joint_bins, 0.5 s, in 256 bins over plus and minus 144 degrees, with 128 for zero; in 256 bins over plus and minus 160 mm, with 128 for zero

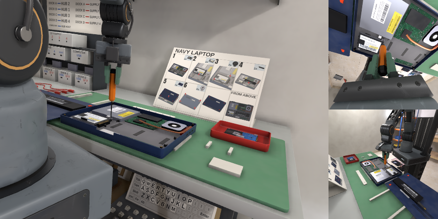R joints -29 19 114 0 47 165, 418 199 151, 0 0 -100, 70 -72 0, 18. Torso joints 540. Base. Camera -6 -317 257, 78 57 -27, 62 -78 12

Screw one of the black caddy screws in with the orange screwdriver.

128 128 127 128 129 73 23 128 128 128 128
